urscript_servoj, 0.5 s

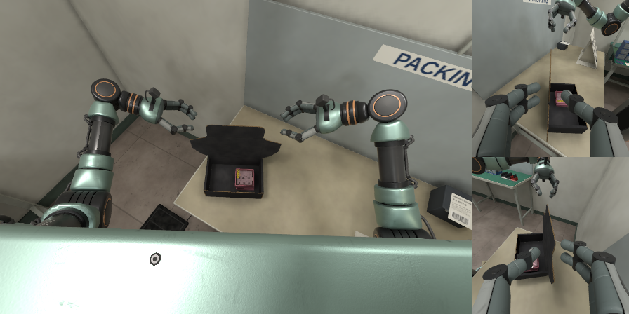R joints 10 22 113 75 -90 27, 483 -135 1153, 20 81 -56, 98 -13 16, 32, tips 0 -25 145, 12 24 147, -12 23 147. L joints 21 20 82 86 -99 11, 517 162 1112, -2 -91 -42, -100 2 0, 32, tips 0 25 145, 12 -24 147, -12 -24 146. Torso joints 886. Base. Head 2 62. Camera 119 2 1629, 47 1 -89, 3 -100 0
servoj([0.1681, 0.3914, 1.9694, 1.3131, -1.5639, 0.4629]) # right
rq_move(191) # right
set_thumb([0.000, -0.025, 0.145]) # right
set_index([0.012, 0.024, 0.147]) # right
set_middle([-0.012, 0.023, 0.147]) # right
servoj([0.3653, 0.3548, 1.4336, 1.5010, -1.7301, 0.1888]) # left
rq_move(191) # left
set_thumb([0.000, 0.025, 0.145]) # left
set_index([0.012, -0.024, 0.147]) # left
set_middle([-0.012, -0.024, 0.146]) # left
set_torso([0.886])
set_base([0.000, 0.000, 0.0000])
set_head([0.0315, 1.0837])

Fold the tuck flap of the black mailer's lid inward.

servoj([0.1751, 0.3942, 1.9750, 1.3164, -1.5686, 0.4747]) # right
set_thumb([0.000, -0.025, 0.146]) # right
set_middle([-0.012, 0.024, 0.147]) # right
servoj([0.3679, 0.3574, 1.4418, 1.5050, -1.7321, 0.1998]) # left
rq_move(190) # left
set_index([0.012, -0.024, 0.146]) # left
set_torso([0.869])
set_base([0.000, 0.000, -0.0002])
